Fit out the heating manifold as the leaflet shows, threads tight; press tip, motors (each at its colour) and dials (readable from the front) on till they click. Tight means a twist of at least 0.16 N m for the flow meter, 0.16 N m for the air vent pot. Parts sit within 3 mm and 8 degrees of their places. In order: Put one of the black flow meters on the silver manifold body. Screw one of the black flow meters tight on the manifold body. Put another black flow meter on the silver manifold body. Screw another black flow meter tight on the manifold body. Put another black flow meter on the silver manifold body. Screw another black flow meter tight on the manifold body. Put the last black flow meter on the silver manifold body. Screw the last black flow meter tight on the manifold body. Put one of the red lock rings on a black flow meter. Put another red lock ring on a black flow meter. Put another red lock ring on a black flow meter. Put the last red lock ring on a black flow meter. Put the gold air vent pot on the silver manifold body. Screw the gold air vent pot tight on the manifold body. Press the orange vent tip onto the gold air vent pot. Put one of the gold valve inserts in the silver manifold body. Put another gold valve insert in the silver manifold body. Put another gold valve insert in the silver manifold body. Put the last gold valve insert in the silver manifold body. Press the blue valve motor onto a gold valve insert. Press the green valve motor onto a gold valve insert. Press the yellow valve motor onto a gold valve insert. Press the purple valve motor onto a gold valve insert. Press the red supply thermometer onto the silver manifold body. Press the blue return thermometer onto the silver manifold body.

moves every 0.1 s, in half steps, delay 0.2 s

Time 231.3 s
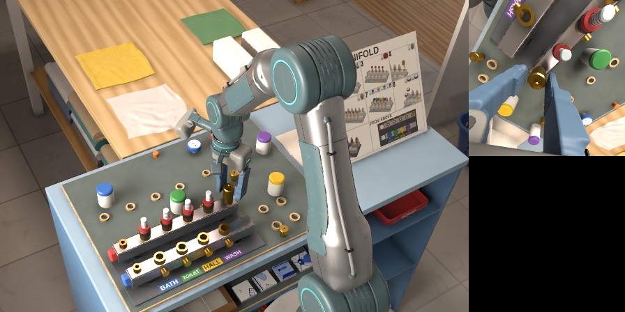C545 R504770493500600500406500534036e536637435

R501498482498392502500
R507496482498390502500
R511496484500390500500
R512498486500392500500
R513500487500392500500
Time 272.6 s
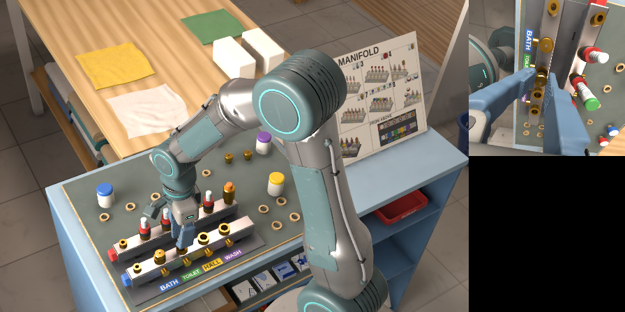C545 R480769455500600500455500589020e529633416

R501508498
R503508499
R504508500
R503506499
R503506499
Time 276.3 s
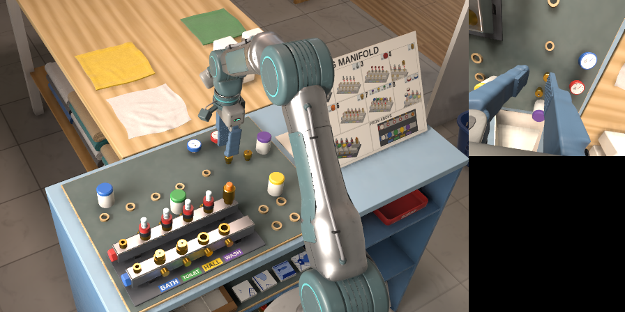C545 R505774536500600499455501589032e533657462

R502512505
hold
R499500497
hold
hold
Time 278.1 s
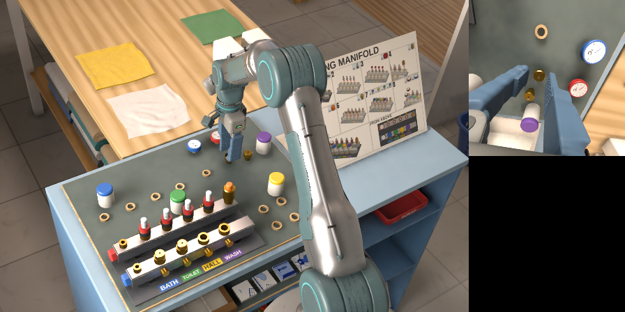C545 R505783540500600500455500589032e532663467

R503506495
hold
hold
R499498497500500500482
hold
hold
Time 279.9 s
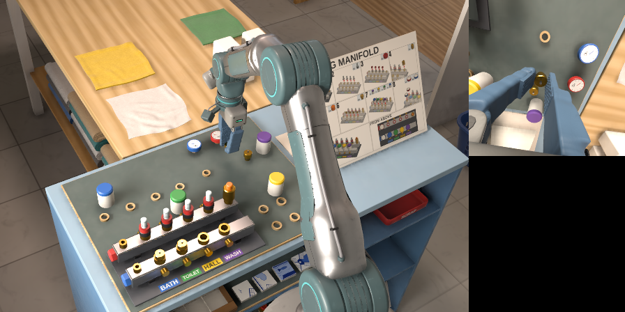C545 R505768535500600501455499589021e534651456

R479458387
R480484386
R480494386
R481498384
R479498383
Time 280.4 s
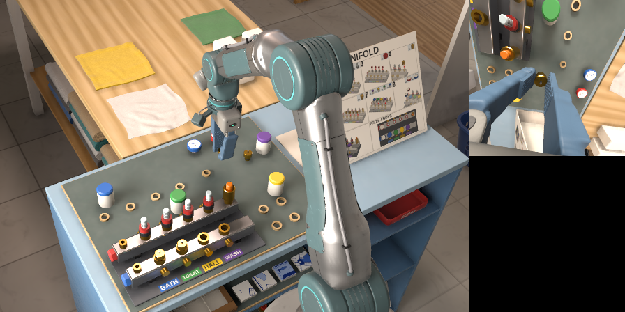C545 R500756507500600501455499589021e537637434

R481502384
R480508386
R482528391
R484546401
R489552428
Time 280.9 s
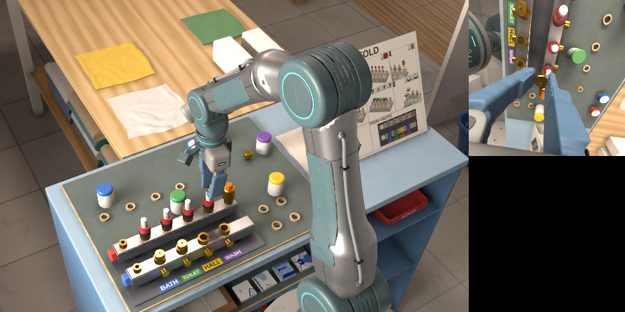C545 R494757477500600501455499589021e538631418

R493546454
R497528479
hold
R503498499
R503498499
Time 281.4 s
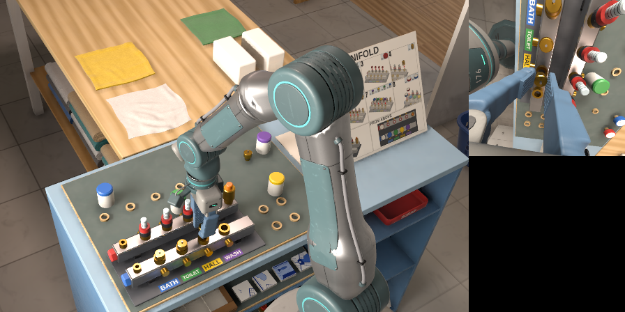C545 R492768463500600500455500589021e535632418

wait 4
R503498499
hold
hold
R503498499
hold
hold
R501500498504500502500
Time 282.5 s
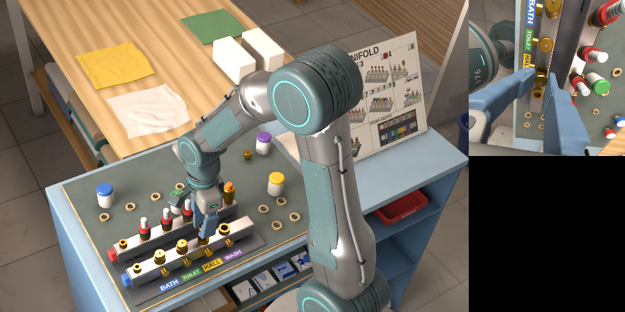C545 R492768463500600500455500589021e535632418

R501502498509500504500
R502504496509500504500
R502506496
R501508498
R500508500
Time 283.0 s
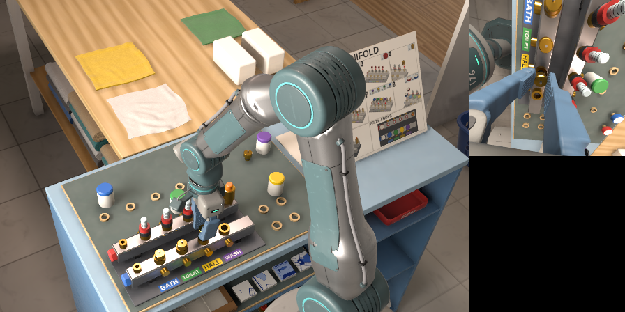C545 R492770463498600505455495589021e535631417

R503506499
R504506497
R501506498
R501508498
R503506499
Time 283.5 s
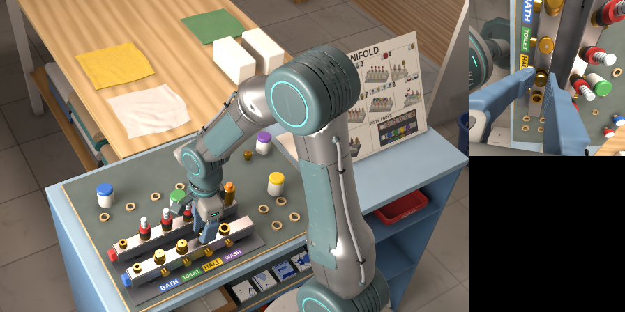C545 R492772463498600505455495589021e533632419

R503502499
R501500498500500500515
R501498498500500500509
hold
hold
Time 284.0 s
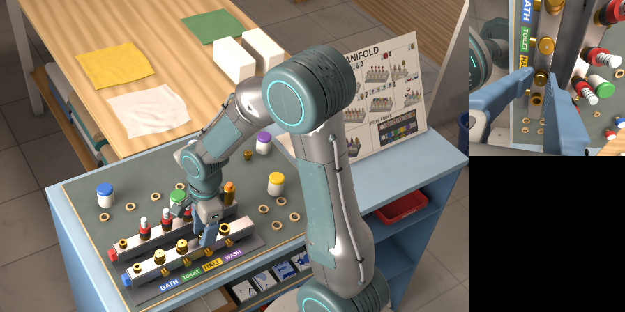C545 R492774463498600505455495589036e533633420

hold
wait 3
R501496503
R500492504
R501474503
R502454505
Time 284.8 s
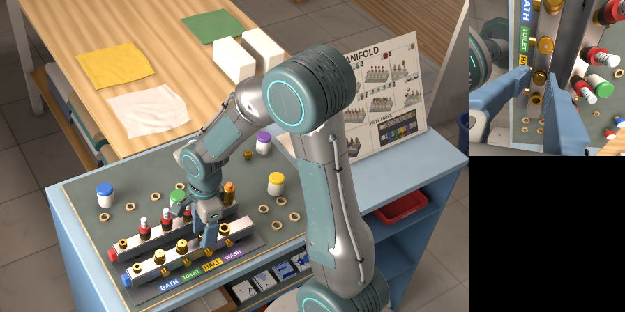C545 R492773463498600505455495589030e533632420

R511438525
R518434551500500500505
R529456580498500499500
R537484601
R539498611498500499497
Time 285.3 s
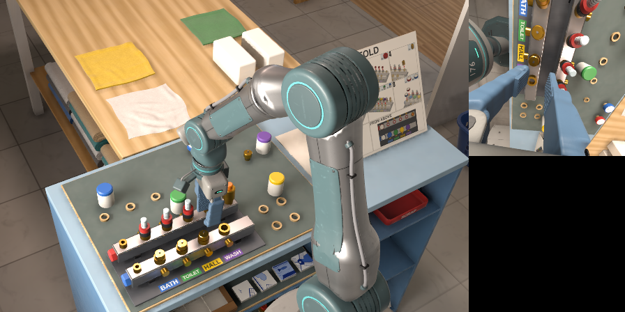C545 R494760471497600505455495589035e539630415

R539500614498500499500
R541500613
R541500613501500498500
R539498612501500498500
R539502612499500497500
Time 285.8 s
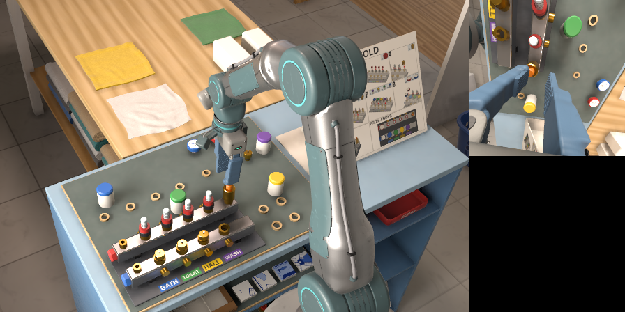C545 R506759505498600502455498589032e539637435

R541512613
R538528612
R534552602501500498500
R529572586
R520572555
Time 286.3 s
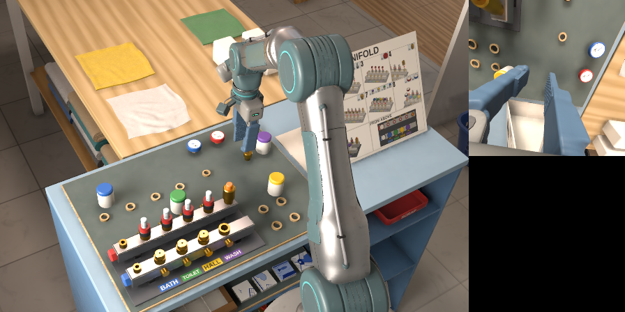C545 R516765535499600499455500589032e540651458

R510558525
R504532506
R500512500
hold
hold
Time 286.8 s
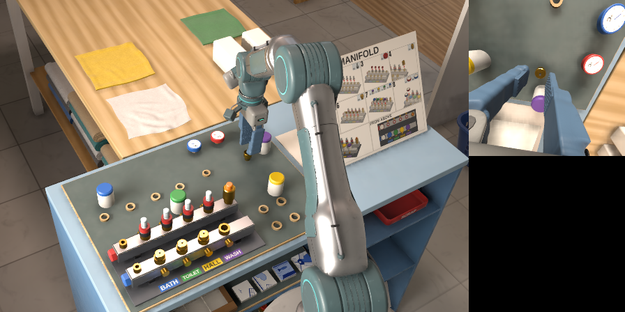C545 R519778544500600500455500589032e540660467

hold
hold
hold
R497496496
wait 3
R499504497
R499512497500502500500
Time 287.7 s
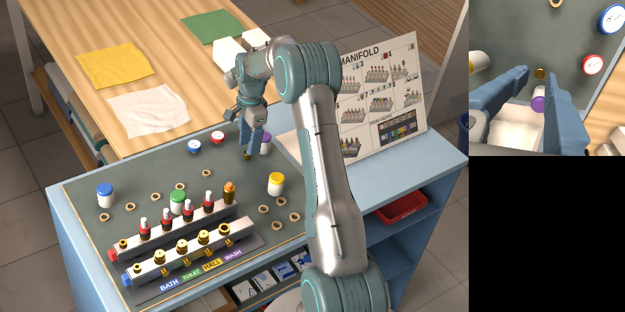C545 R519778543500600500455500589032e539660467

R499522497
R499528497
R501524494
R501512494
R501504494
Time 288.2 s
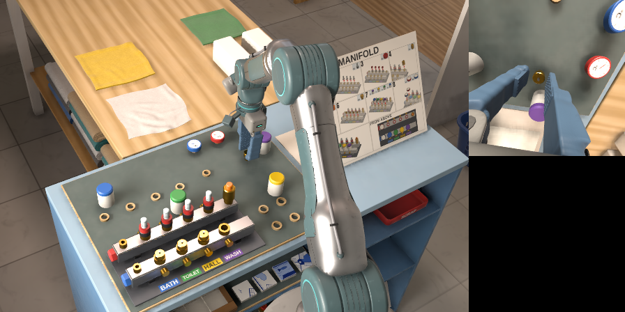C545 R519784543500600500456500590032e539663469

hold
hold
R499498497500500500482
hold
hold
hold
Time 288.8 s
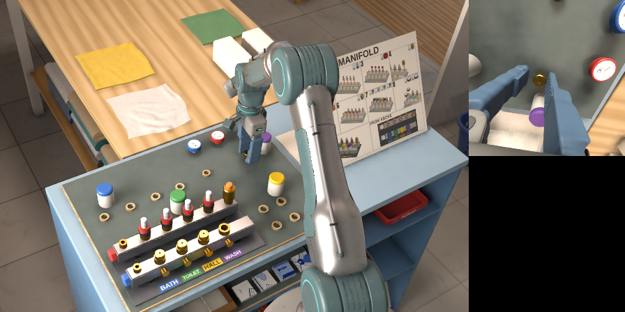C545 R519785543500600500456500590031e539663469

hold
hold
hold
R499498497500500500504
hold
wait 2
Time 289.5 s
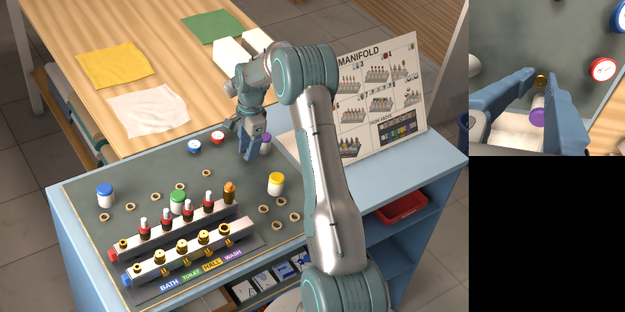C545 R519785543500600500456500590021e539663469

hold
R501476498
R500452496
R497424488
R494406471
R488396443
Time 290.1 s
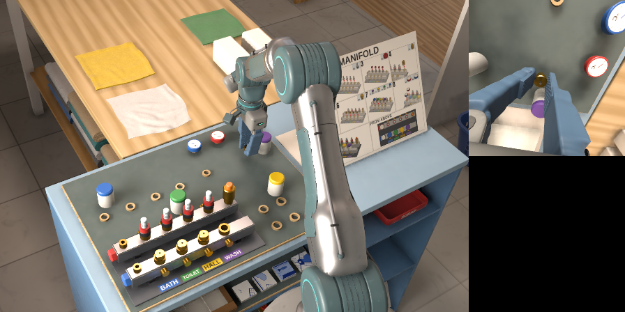C545 R519779542499600500456500590021e539661467

R481404415
R478432394
R477464387
R476486384
R476494384
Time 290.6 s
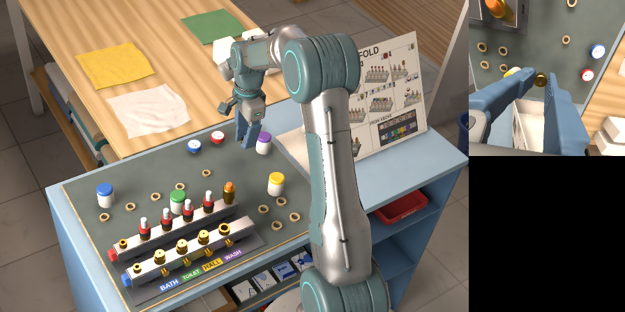C545 R514756519500600501456499590021e541641443

R477498382498500499500
R477498382
R476500384
R477506387
R482526398
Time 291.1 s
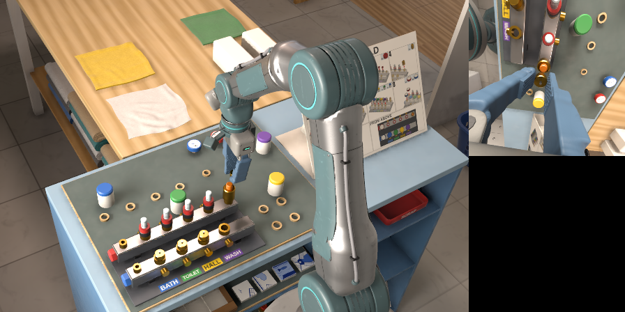C545 R507756489500600501456499590021e542631423

R485546415
R490552446
R495546473
R500526491
R502508496
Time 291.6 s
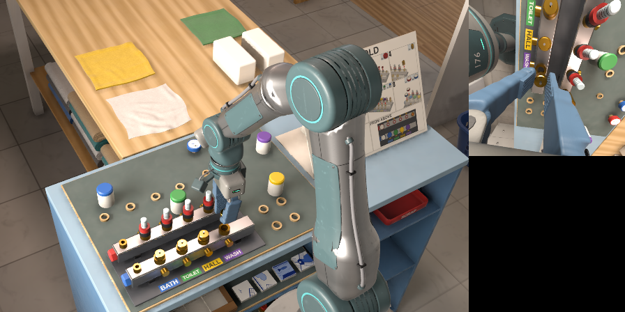C545 R504767470500600500456500590021e540631420

hold
hold
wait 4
R503498499
hold
hold
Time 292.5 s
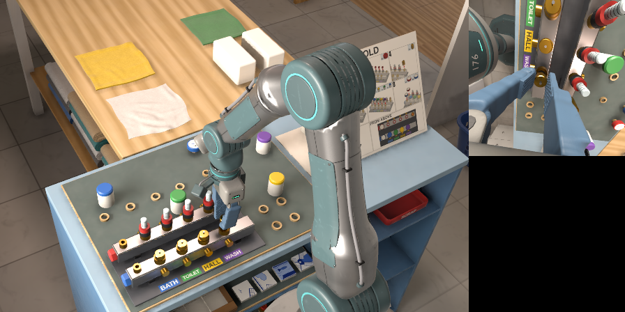C545 R504768470500600500456500590021e539631420

hold
R501500498502500501500
R501504498505498503500
R501506498505498503500
R502506496504500502500
R501506498
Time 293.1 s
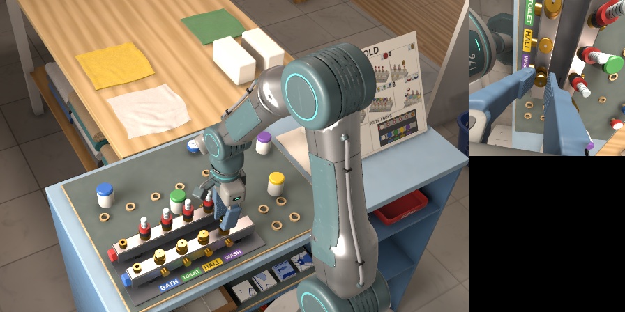C545 R504770470499600503455497589021e539631420

R501506498
R501506498
R503506499
R503506499
R501508498
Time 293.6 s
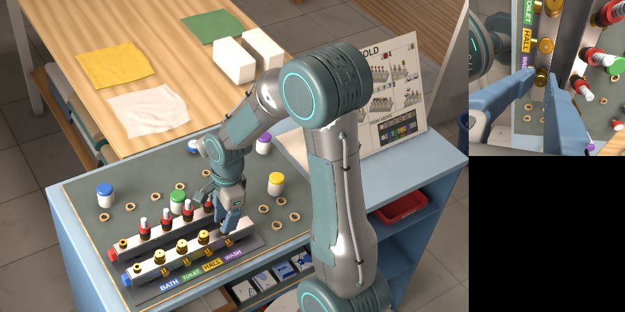C545 R504772470498600503455496589021e538632421

R501506498
R501504498
R501500498500500500515
R501498498500500500509
hold
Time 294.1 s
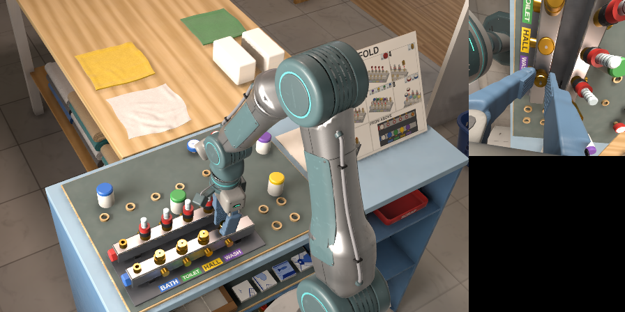C545 R504774470498600503455496589021e537632423

hold
hold
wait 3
R501496503
R500492504
R499476502
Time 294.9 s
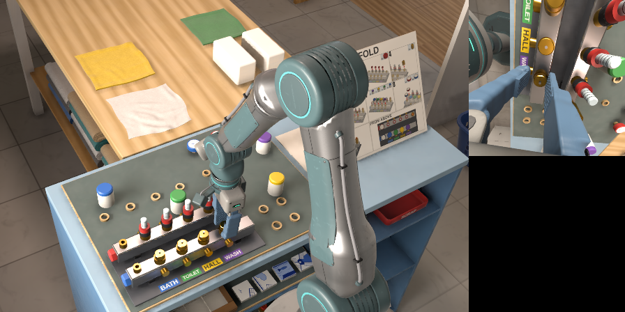C545 R504774470498600503455496589030e537632423

R496456500
R480436506
R459428516500500500519
R431448529498500499500
R410476537
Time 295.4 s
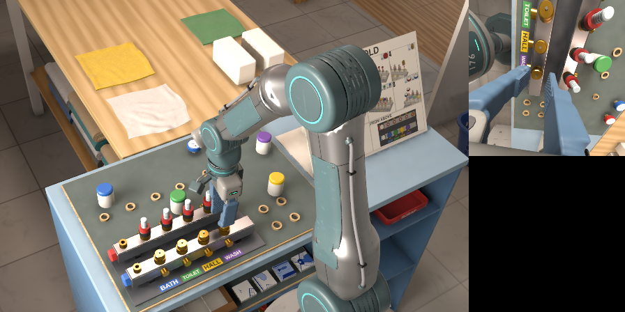C545 R499761473498600503455496589030e541630417

R397494540
R394498540
R397498539500500500500
R397498539
R396500541499500502500
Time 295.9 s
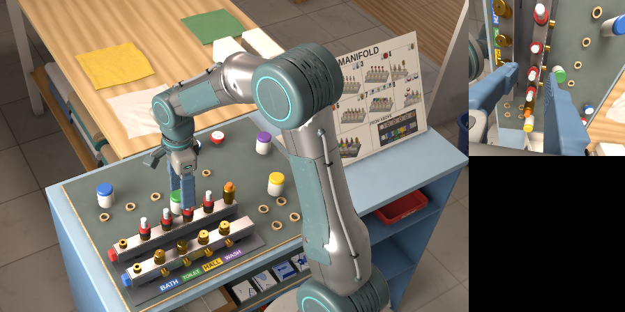C545 R472758483500600502455498589049e526637427

R395502542499500502500
R397506543499500502500
R398516541499500502500
R403540539
R412560534499500502500
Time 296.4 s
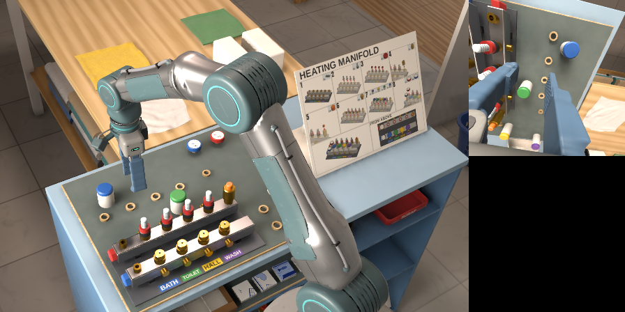C545 R443760495501600500455500590049e507652438

R438560525
R463548515
R486524506
R497508501
hold
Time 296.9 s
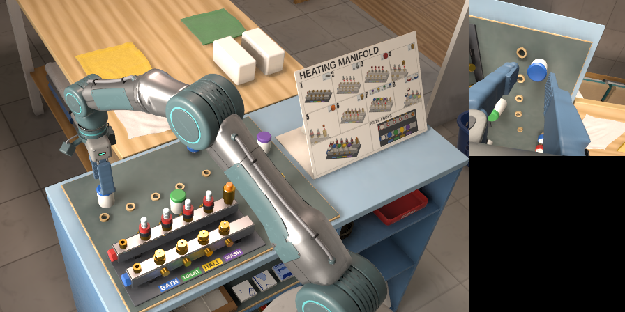C545 R428773501501600499455501589049e495669446

hold
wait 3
R504496500
hold
R504496500
hold
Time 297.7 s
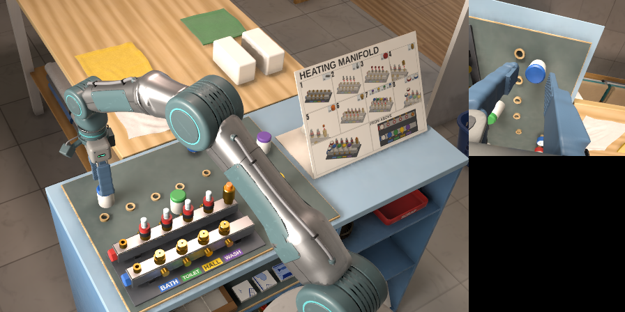C545 R428773501500600500455500590049e495668446

hold
R504506500
R504518500
R504532500
R503540499
R504534497
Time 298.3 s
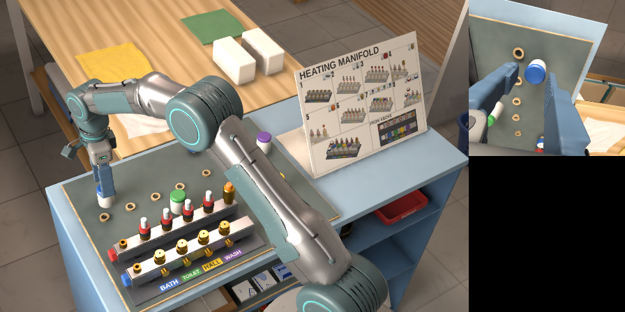C545 R428777501500600500455500590049e494670447

R504522496
R504508496
R504502497
hold
hold
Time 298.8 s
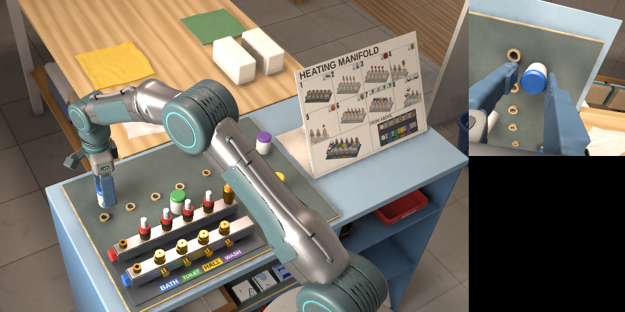C545 R428783501500600500455500589049e493672448

R503496499500500500485
hold
hold
hold
hold
hold
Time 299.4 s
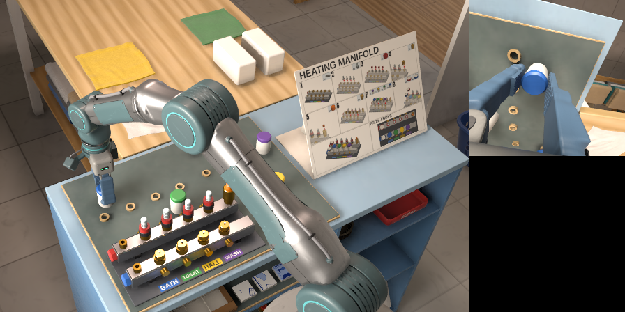C545 R428783501500600500455500589039e493672448

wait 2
R503474499
R503446499
R507416495
R513398487
R530390461
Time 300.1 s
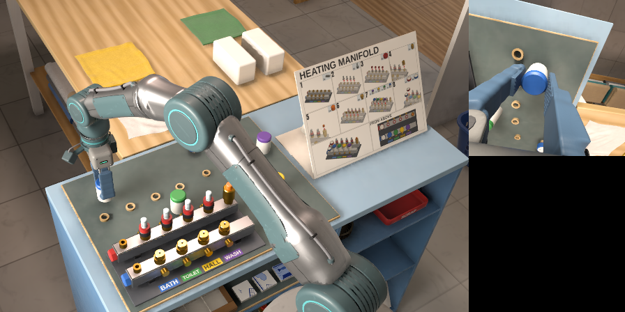C545 R429774500500600500455500590039e495667445

R549400437
R566430416
R574464407
R579486403
R579496401
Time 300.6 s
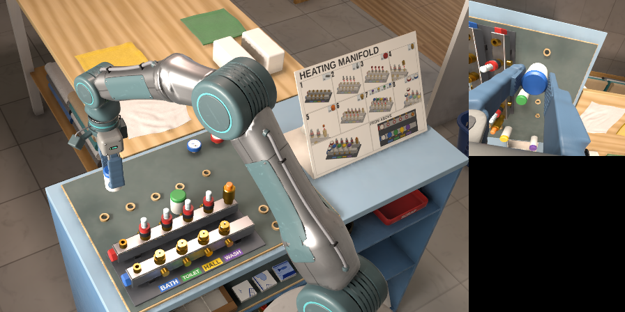C545 R442753483499600501455499590039e510646430

R580498401
R577502402
R573514411
R563530422
R543544448
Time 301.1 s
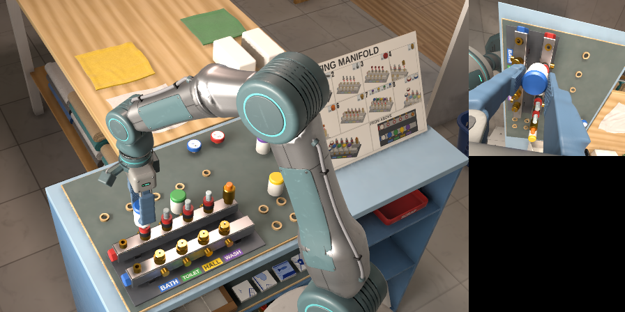C545 R462754457499600501455499589039e526633414

R522548473
R510534489
R504512496500500500500
hold
hold
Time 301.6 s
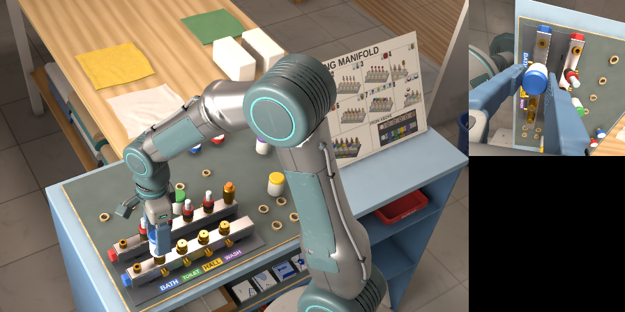C545 R467763450500600500455500589039e526633413

R502496501
hold
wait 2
R503500499
R503504499
R503508499
